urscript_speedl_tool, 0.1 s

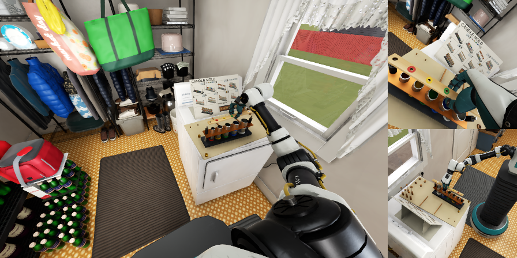R 244 448 616, 0 100 2, -37 -2 93, 19, tips 15 30 124, 24 64 125, 6 65 125, -10 42 56, -22 42 51. Base. Head -26 43. Camera 1555, 1 67 74, 100 -1 0

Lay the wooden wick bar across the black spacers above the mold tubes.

speedl(in_tool([0.022, 0.037, 0.024, 0.06, 0.00, -0.03]), a=5)
rq_move(243)
set_thumb([0.000, 0.000, 0.000])
set_index([0.000, 0.000, 0.000])
set_middle([0.000, 0.000, 0.000])
set_ring([0.000, 0.000, 0.000])
set_little([0.000, 0.000, 0.000])
set_base([-0.012, 0.117, -0.15])
set_head([0.00, 0.00])
